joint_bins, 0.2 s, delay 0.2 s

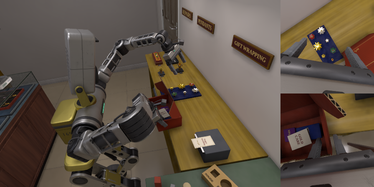R joints 126 18 -116 123 -100 64 101, 406 -27 65, 50 5 -86, 10 -99 0, 34. L joints 129 43 -110 79 -70 75 -10, 567 235 235, 43 -17 -88, -65 -74 -18, 110. Torso joints 307. Base. Camera 321 -629 728, -2 80 -60, 99 -9 -14

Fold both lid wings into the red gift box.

128 129 128 128 128 127 126 16 128 128 128 128 128 128 128 255 128 128 128 128
